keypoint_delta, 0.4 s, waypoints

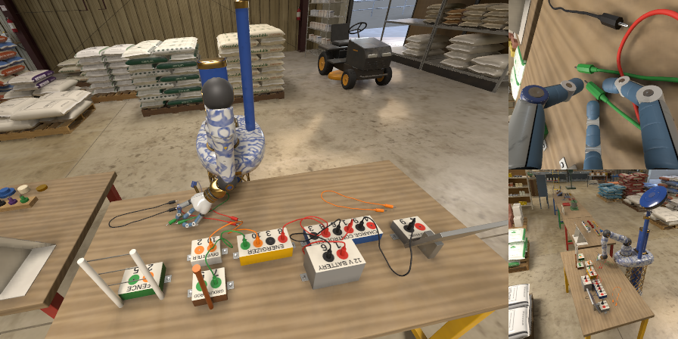R -328 693 622, -78 60 -17, 59 80 12, 28, tips 0 -22 147, 19 11 146, -19 11 147. Base. Camera 714, -3 60 80, 100 6 0

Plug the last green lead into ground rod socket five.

R499505499497497499502504501t500500500i500501500m500500500
